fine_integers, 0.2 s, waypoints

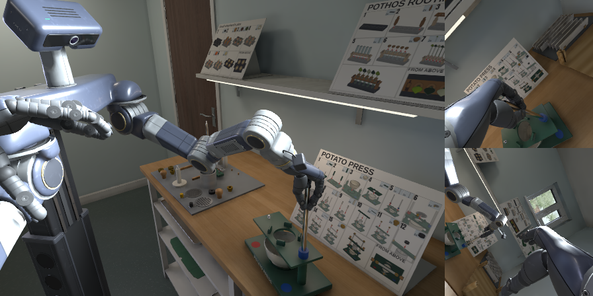R 321 -364 538, 67 23 -71, 36 73 58, 96, tips 15 -12 123, 21 106 124, 4 106 125, -13 107 122, -28 104 102. L 644 -16 281, -1 0 -100, -87 -49 0, 0, tips 15 -40 124, 23 -50 124, 6 -61 124, -10 -41 60, -21 -40 55. Base. Camera 568 -629 675, -19 91 -37, 98 18 -6
32123,-36374,53786,7530,23272,6118,9600,1494,-1204,12306,2110,10564,12424,396,10632,12533,-1253,10668,12163,-2813,10436,10223,64381,-1613,28092,27125,-15839,-133,9,1533,-4040,12363,2262,-5016,12367,634,-6082,12437,-989,-4070,6043,-2100,-3995,5462,0,0,0

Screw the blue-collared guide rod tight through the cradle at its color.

32015,-35969,53911,7513,23271,6093,9600,1492,-1200,12307,2112,10562,12425,393,10631,12533,-1256,10666,12164,-2815,10434,10224,64334,-1197,28043,22374,-22011,-27,0,1816,-5737,11760,2162,-4516,12167,543,-5210,12146,-989,-4151,5807,-2090,-3994,5305,-10,6,-5
